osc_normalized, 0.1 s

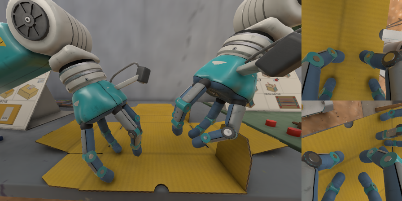R 333 -65 73, -1 51 -86, 86 44 25, 32, tips 0 -23 123, 23 0 123, 0 22 123, -23 0 123. L 338 42 35, -1 -44 -90, -60 -72 36, 54, tips 0 23 123, 22 0 123, 0 -44 127, -47 0 128. Base. Head 0 12. Camera 172 -1 160, 98 0 -21, 0 -100 0

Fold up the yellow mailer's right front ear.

[-0.003, 0.001, -0.076, -0.048, -0.040, 0.085, 0.49, 0.000, 0.000, 0.000, 0.000, 0.000, 0.000, 0.000, 0.000, 0.000, 0.000, 0.000, 0.000, 0.005, 0.132, 0.003, -0.040, 0.089, 0.137, 0.11, 0.000, 0.000, 0.000, 0.000, 0.000, 0.000, 0.000, 0.021, -0.001, 0.119, 0.000, -0.010, 0.000, 0.000, 0.000, 0.000, 0.000]
